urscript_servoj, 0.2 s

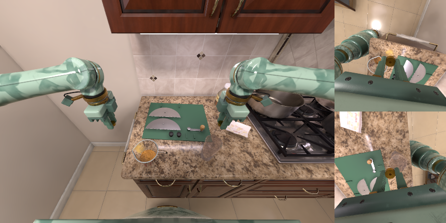R joints 102 52 -98 117 128 -104 8, 397 -220 244, 0 0 -100, -100 0 0, 26. L joints 97 53 -92 118 128 -109 9, 397 226 243, 0 0 -100, 100 -1 0, 24. Torso joints 465. Base. Head 0 45. Camera 112 1 595, 71 0 -71, 0 -100 0
servoj([1.7776, 0.9069, -1.7154, 2.0487, 2.2276, -1.8220, 0.1384]) # right
rq_move(196) # right
servoj([1.6843, 0.9242, -1.6038, 2.0517, 2.2301, -1.9061, 0.1634]) # left
rq_move(200) # left
set_torso([0.465])
set_base([0.000, 0.000, 0.0000])
set_head([0.0014, 0.7845])

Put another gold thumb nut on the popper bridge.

servoj([1.7774, 0.9099, -1.7149, 2.0500, 2.2277, -1.8219, 0.1366]) # right
rq_move(255) # right
servoj([1.6859, 0.9222, -1.6044, 2.0525, 2.2314, -1.9070, 0.1667]) # left
rq_move(255) # left
set_base([-0.001, -0.029, -0.0001])
